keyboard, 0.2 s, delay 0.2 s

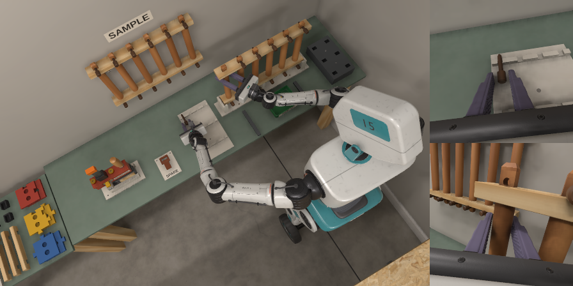R -130 1339 787, -83 0 56, 56 0 83, 36. L -340 1606 659, -38 64 67, 87 1 49, 29. Base. Camera 1631, -11 94 32, 99 12 0

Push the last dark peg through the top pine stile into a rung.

R> x36 L> r4 x29
